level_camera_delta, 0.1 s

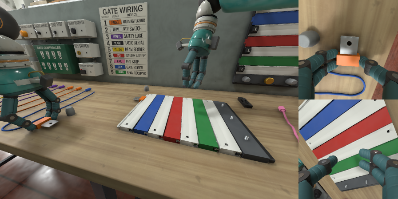R 131 91 335, -18 96 -19, 68 26 68, 38, tips 0 -28 146, 12 27 146, -12 27 146. L -314 179 259, 1 100 0, -16 0 -99, 35, tips 0 26 145, 12 -26 147, -12 -26 147. Base. Head 0 24. Camera 1056, 0 41 91, 100 0 0

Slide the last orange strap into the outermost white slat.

R500500500500500500499t500501499i500500500m500499500 L499487500500499500485t500492498i500508498m500507499 E499500
